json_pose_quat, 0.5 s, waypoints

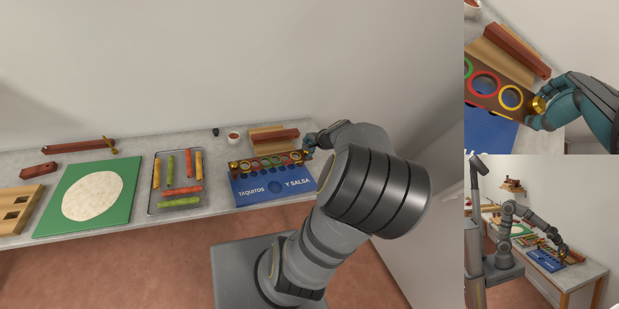R 412 -210 109, -1 0 -100, 97 -23 -1, 33, tips 13 16 105, 18 62 105, 4 62 105. Base. Head -10 50. Camera 15 145 630, 63 -11 -77, -17 -99 0
{"arm": {"position": [0.412, -0.210, 0.109], "rotation": [0.005, -0.784, -0.621, 0.003], "gripper": 0.033, "thumb": [0.013, 0.016, 0.105], "index": [0.018, 0.062, 0.105], "middle": [0.004, 0.062, 0.105]}, "base": [0.000, 0.000, 0.000], "head": [-0.173, 0.872]}

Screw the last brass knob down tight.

{"arm": {"position": [0.414, -0.209, 0.110], "rotation": [0.002, -0.341, -0.940, 0.001], "index": [0.018, 0.063, 0.105]}, "head": [-0.171, 0.872]}
